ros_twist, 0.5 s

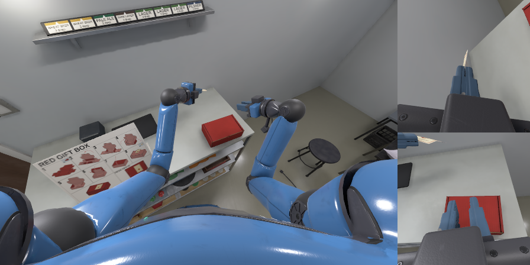R 542 -239 346, 72 39 -57, 48 -88 0, 20. L 672 -45 340, 71 -55 -43, -45 10 -88, 0. Base. Head -4 56. Camera 102 -7 790, 56 -4 -83, -7 -100 0

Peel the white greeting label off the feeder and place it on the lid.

right_twist: {linear: {x: 0.000, y: 0.000, z: 0.000}, angular: {x: 0.00, y: 0.00, z: 0.00}}
right_gripper: {position: 0.020}
left_twist: {linear: {x: 0.000, y: 0.000, z: 0.000}, angular: {x: 0.00, y: 0.00, z: 0.00}}
left_gripper: {position: 0.000}
cmd_vel: {linear: {x: 0.015, y: -0.196}, angular: {z: -0.119}}
head: {pan: 0.00, tilt: 0.00}
